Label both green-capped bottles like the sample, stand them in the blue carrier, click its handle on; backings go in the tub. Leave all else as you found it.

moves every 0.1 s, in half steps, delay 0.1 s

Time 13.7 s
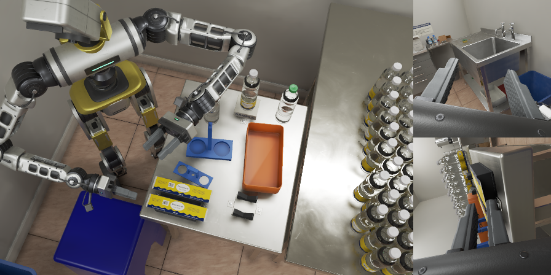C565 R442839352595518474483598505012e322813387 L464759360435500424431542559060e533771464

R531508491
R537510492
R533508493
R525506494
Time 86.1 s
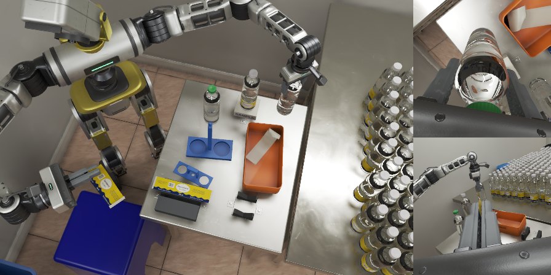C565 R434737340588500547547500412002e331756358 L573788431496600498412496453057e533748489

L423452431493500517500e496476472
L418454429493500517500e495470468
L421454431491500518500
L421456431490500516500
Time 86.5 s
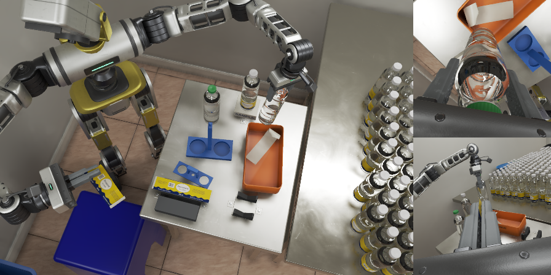C565 R434737340588500547547500412002e331756358 L556778416484598492413482454057e532743482

L420456429491500518500
L418454429491500518500
L421454431491500518500
L421458435489500518500
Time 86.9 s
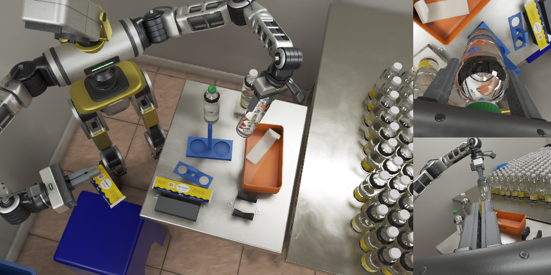C565 R434737340588500547547500412002e331756358 L541770403473595486416470455057e531740476

L423466449487500522500e495490481
L426474463484500529500e500500498
L429480474482500531500e505512509
L432486480483500533500e508520513
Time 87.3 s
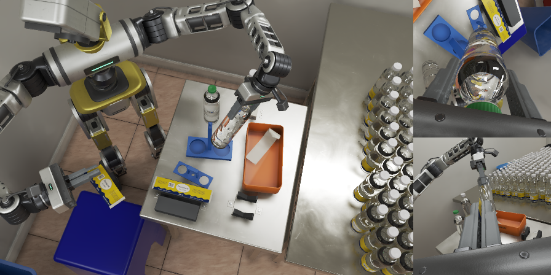C565 R434737340588500547547500412002e331756358 L522764392454585475425448460057e531739472

L433486482483500535500e507522519
L431486482481500535500
L431484482481500533500
L433484484481500533500
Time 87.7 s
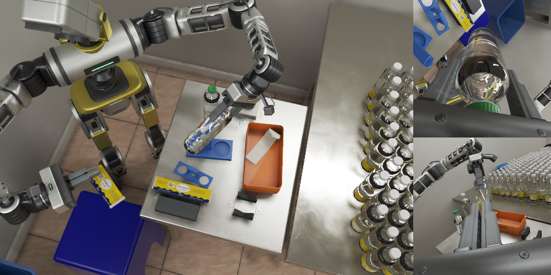C565 R434737340588500547547500412002e331756358 L507761387435568466440426469057e532744475

L433484484481500535500
L435484484481500535500
L435484484483500535500
L435484484483500535500
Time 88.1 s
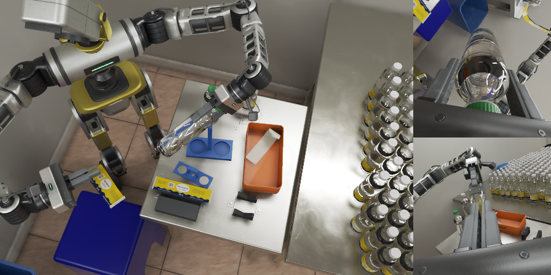C565 R434737340588500547547500412002e332756358 L493759383421545458461410479057e534750477

L435484484481500535500e504524501
R500500502 L437484483481498535500e504524497
R511502506 L437482483481498533500e503524495
R524504514 L439484485481500533500e502524488
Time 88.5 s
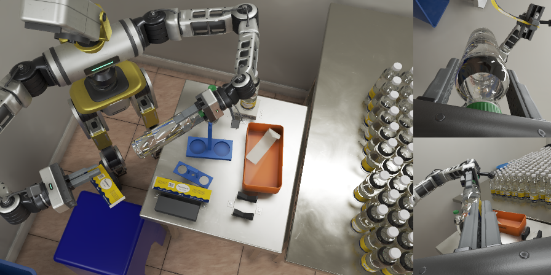C565 R435737340588500547547500412002e332756358 L478755379413518454484402491057e535755476

R540506524 L450486489484500529500e502526486
R551506531 L466490491489500520500
R556506534 L483492496494500511500
R556508534
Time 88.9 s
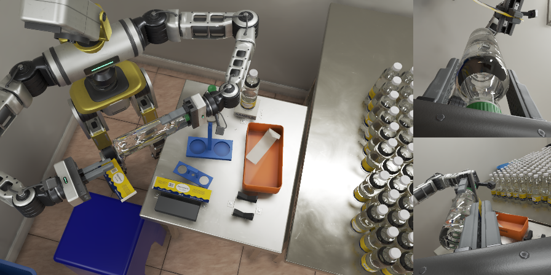C565 R444738345588500547547500412002e335756357 L470754377412502453499400499057e535758474

R555506532
R553506532
R543506528500500502500 L500498500496500503500
R531504518
